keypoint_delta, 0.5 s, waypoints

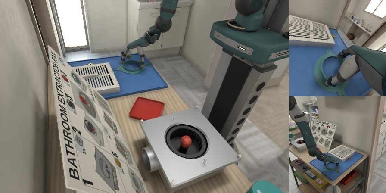R -35 467 819, -11 96 -26, -93 -1 36, 88, tips 16 -4 124, 21 99 126, 4 99 125. Base. Camera 496, 3 64 77, 100 -5 0

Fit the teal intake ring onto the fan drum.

R489497480513509561529509509t499510501i500494501m500496500 B500500500
